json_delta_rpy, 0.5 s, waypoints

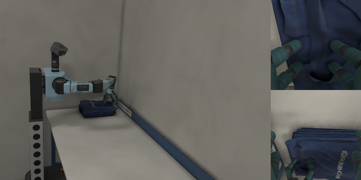R 558 -6 1011, 6 19 -98, -100 -3 -7, 112, tips 18 -66 131, 19 66 131, -19 66 131, -19 -66 131. L 623 226 885, 5 1 -100, -100 3 -5, 41, tips 18 28 131, 19 -28 131, -19 -29 131, -19 28 131. Base. Camera -146 -2070 1750, 40 87 -27, 91 -40 9

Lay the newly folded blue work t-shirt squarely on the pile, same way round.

{"right": {"position": {"x": 0.2, "y": 0.1, "z": -0.1}, "thumb": {"thumb_x": 0.0, "thumb_y": -0.2, "thumb_z": -0.1}, "ring": {"ring_x": 0.0, "ring_y": 0.1, "ring_z": 0.1}}, "left": {"position": {"x": -0.1, "y": -0.1, "z": -10.2}, "rotation": {"roll": -0.4, "pitch": 0.3, "yaw": -0.5}, "grip": 0.37, "thumb": {"thumb_x": 0.0, "thumb_y": -0.2, "thumb_z": 0.0}, "index": {"index_x": 0.0, "index_y": 0.3, "index_z": 0.0}, "middle": {"middle_x": 0.0, "middle_y": 0.3, "middle_z": 0.0}, "ring": {"ring_x": 0.0, "ring_y": 0.5, "ring_z": 0.3}}, "base": {"forward": -0.1, "left": -0.1, "turn_left": 0.0}}
